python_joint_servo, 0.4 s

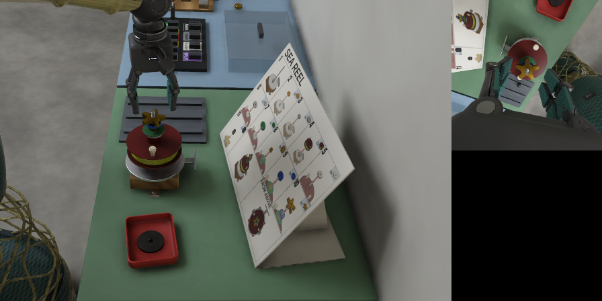R joints 158 7 44 102 -21 -68 112, 595 79 216, 0 0 -100, -89 -45 0, 64. Torso joints 416. Camera 926 -758 881, -15 73 -67, 97 25 6
arm.servo_j([2.766, 0.117, 0.768, 1.784, -0.371, -1.182, 1.957])
arm.gripper.move(0.064)
torso.move(0.416)

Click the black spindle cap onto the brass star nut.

arm.servo_j([2.708, 0.103, 0.922, 1.757, -0.424, -1.223, 1.705])
arm.gripper.move(0.046)
